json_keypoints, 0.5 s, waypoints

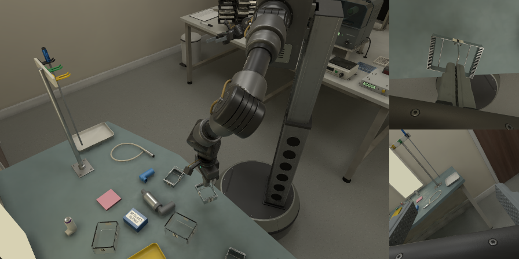R 448 -449 1000, 66 75 -7, 69 -63 -36, 110. L 197 514 857, 1 0 -100, 68 -73 0, 1. Base. Camera 11 1160 1726, 25 -71 -66, -95 -32 -2
{"right": {"points": [369.7, -538.9, 1008.4, 403.8, -407.6, 1023.2, 493.2, -489.9, 976.9]}, "left": {"points": [195.9, 514.1, 977.3, 203.7, 506.8, 857.4, 189.7, 521.9, 857.3]}, "base": [0.0, 0.0, 0.000]}

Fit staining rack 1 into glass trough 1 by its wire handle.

{"right": {"points": [369.9, -538.6, 1008.6, 404.0, -407.3, 1023.4, 493.3, -489.6, 977.1]}, "left": {"points": [239.1, 665.9, 982.8, 249.6, 664.5, 862.9, 230.0, 668.4, 862.8]}}
